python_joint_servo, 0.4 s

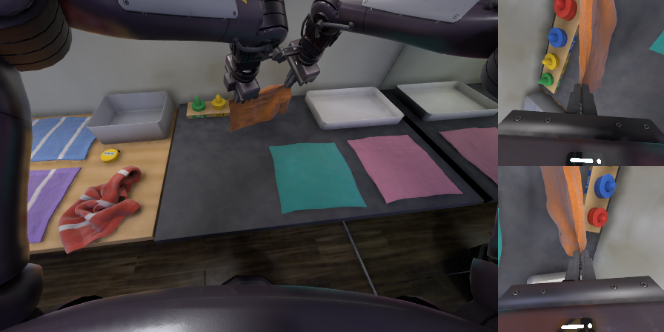R joints 121 19 -125 64 -52 22 27, 729 -135 180, 48 17 -86, 76 40 50, 2. L joints 129 -2 -125 73 -69 17 98, 637 34 180, 47 18 -86, -76 -41 -50, 2. Torso joints 610. Base. Head 0 52. Camera 132 -1 493, 61 0 -79, 0 -100 0
right.servo_j([2.115, 0.332, -2.178, 1.112, -0.900, 0.390, 0.470])
right.gripper.move(0.002)
left.servo_j([2.258, -0.028, -2.185, 1.272, -1.201, 0.305, 1.711])
left.gripper.move(0.002)
torso.move(0.610)
base.move(0.000, 0.000, 0.000)
head.move(0.001, 0.909)

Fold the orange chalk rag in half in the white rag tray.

right.servo_j([2.109, 0.328, -2.180, 1.101, -0.896, 0.394, 0.466])
right.gripper.move(0.000)
left.servo_j([2.253, -0.034, -2.189, 1.261, -1.199, 0.307, 1.707])
left.gripper.move(0.000)
base.move(0.007, -0.002, -0.008)
head.move(-0.001, 0.908)
